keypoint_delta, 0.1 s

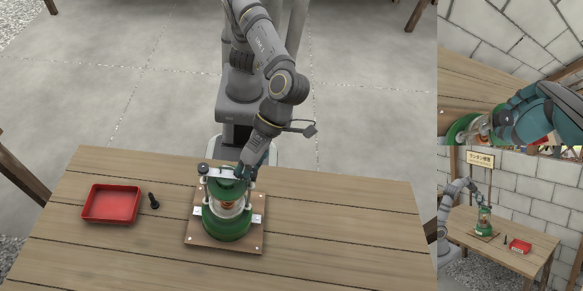R 66 579 354, 2 100 1, -73 2 -69, 19, tips 11 23 104, 18 55 105, 3 54 104. Base. Camera 868, -2 80 60, 100 2 0

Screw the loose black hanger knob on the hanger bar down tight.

R502499500492501474501499519t506523491i499486495m501496499
